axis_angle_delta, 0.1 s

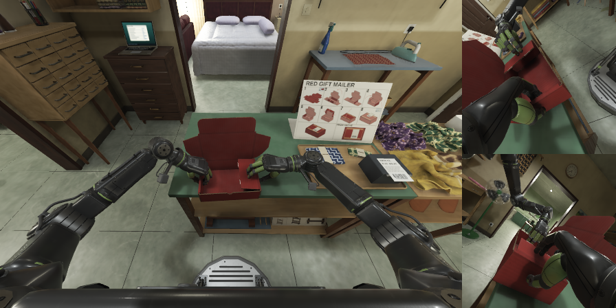R 438 -94 875, -1 67 -74, -2 74 67, 49, tips 15 7 124, 24 70 125, 7 72 126, -10 40 66, -21 39 59. L 435 124 843, 1 2 -100, -8 100 2, 4, tips 15 -39 123, 24 -58 124, 6 -58 124, -10 -43 56, -22 -42 51. Base. Head 0 49. Camera 99 0 1401, 66 0 -75, 0 -100 0

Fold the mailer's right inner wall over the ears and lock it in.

right position: 0.0 0.0 -0.7; rotation: -1.00 0.01 0.00 9.5; gripper: 4.3; thumb: 0.0 0.9 0.0; index: 0.0 0.4 0.0; middle: 0.0 0.2 -0.1; ring: 0.0 0.0 -0.2; little: 0.0 0.0 -0.2
left position: 0.0 0.0 -0.4; rotation: -0.02 1.00 -0.07 0.2; gripper: 0.1; thumb: 0.2 -2.2 -0.9; index: -0.2 1.0 -0.4; middle: -0.1 0.8 -0.3; ring: 0.0 0.0 0.0; little: 0.0 0.0 0.0
base: 0.0 0.0 0.0
